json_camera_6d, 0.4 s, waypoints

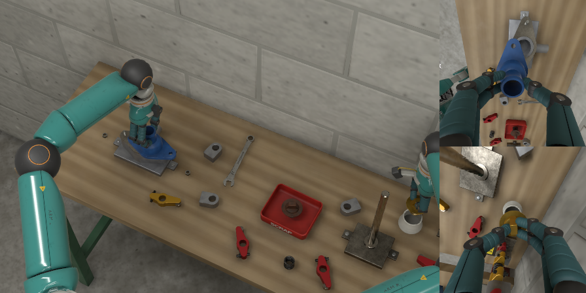R 479 131 1762, 4 55 84, 10 -83 54, 6, tips 0 -10 145, 12 13 146, -12 13 146. L -178 -32 1841, 4 55 83, 46 -75 48, 26, tips 0 23 145, 12 -20 146, -12 -20 146. Base. Camera 1677, -4 -55 -83
{"right": {"position": [0.479, 0.131, 1.762], "rotation": [-0.994, -0.066, 0.086, 0.103, -0.834, 0.542], "gripper": 0.006, "thumb": [0.000, -0.010, 0.145], "index": [0.012, 0.013, 0.146], "middle": [-0.012, 0.013, 0.146]}, "left": {"position": [-0.178, -0.032, 1.841], "rotation": [-0.888, -0.365, 0.281, 0.459, -0.750, 0.476], "gripper": 0.026, "thumb": [0.000, 0.023, 0.145], "index": [0.012, -0.020, 0.146], "middle": [-0.012, -0.020, 0.146]}, "base": [0.000, 0.000, 0.000]}

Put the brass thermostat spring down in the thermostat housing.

{"right": {"position": [0.343, 0.053, 1.764], "rotation": [-0.999, -0.001, 0.048, 0.027, -0.836, 0.548], "gripper": 0.000, "thumb": [0.000, 0.015, 0.131], "index": [0.012, -0.008, 0.136], "middle": [-0.012, -0.007, 0.137]}, "left": {"position": [-0.178, -0.032, 1.841], "rotation": [-0.888, -0.365, 0.281, 0.459, -0.750, 0.476], "gripper": 0.011, "thumb": [0.000, -0.005, 0.133], "index": [0.012, 0.001, 0.137], "middle": [-0.012, 0.002, 0.137]}, "base": [0.000, 0.000, 0.000]}
